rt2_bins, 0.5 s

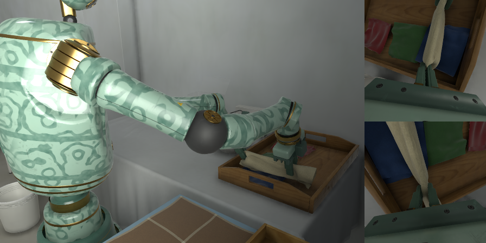R 652 -290 62, 31 16 -94, 85 40 34, 15. L 577 -141 65, 48 -20 -86, -81 -46 -35, 3. Base. Camera 68 -929 495, 33 89 -31, 93 -36 -5

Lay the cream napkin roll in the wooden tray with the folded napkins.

0 120 125 124 127 130 128 223 121 124 123 127 130 128 244 128 128 128
